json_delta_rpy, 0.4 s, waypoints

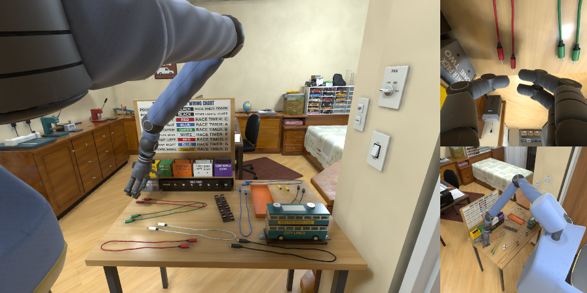R 736 -63 59, 7 35 -93, -98 22 0, 14, tips 0 -19 159, 15 18 160, -15 18 160. Base. Camera -122 -425 556, 95 -4 -31, -5 -100 -2

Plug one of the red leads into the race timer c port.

{"arm": {"position": {"x": 2.7, "y": 7.4, "z": -53.4}, "rotation": {"roll": -16.6, "pitch": 3.6, "yaw": 5.1}, "thumb": {"thumb_x": 0.0, "thumb_y": -0.4, "thumb_z": 0.1}, "index": {"index_x": 0.0, "index_y": 0.8, "index_z": 0.4}, "middle": {"middle_x": 0.0, "middle_y": 0.8, "middle_z": 0.4}}}
